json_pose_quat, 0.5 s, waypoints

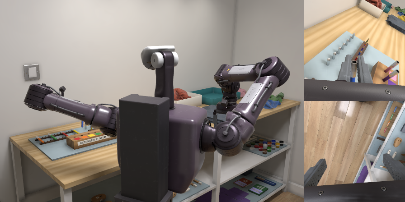R 489 -150 141, 0 0 -100, 0 100 0, 110. L 417 642 158, 90 -16 -39, -5 -96 28, 11. Base. Camera -923 -394 621, 88 40 -24, 41 -91 0
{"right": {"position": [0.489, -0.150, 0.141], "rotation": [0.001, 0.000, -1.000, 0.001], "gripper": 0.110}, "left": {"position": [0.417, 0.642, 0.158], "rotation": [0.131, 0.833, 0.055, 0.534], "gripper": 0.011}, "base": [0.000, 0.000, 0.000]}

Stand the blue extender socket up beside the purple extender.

{"right": {"rotation": [0.000, 0.000, -1.000, 0.000]}, "left": {"position": [0.408, 0.521, 0.172], "rotation": [0.173, 0.693, -0.159, 0.681], "gripper": 0.000}}
